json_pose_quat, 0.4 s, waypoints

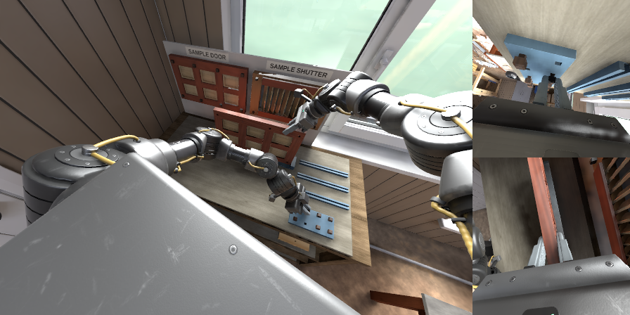R 629 137 238, -11 49 -87, 97 22 0, 22. L 444 -87 49, 16 -69 -71, 98 22 0, 13. Base. Head 34 54. Camera 108 41 708, 48 33 -81, 56 -83 0
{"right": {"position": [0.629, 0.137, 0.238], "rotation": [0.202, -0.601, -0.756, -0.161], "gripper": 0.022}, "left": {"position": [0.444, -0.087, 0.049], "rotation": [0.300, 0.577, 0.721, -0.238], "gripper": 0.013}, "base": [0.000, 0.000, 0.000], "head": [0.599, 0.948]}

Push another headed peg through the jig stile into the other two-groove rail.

{"right": {"position": [0.628, 0.137, 0.230], "rotation": [0.204, -0.602, -0.756, -0.158], "gripper": 0.000}, "left": {"position": [0.445, -0.085, 0.066], "rotation": [0.299, 0.579, 0.720, -0.237], "gripper": 0.000}, "base": [0.000, 0.000, -0.001], "head": [0.598, 0.948]}
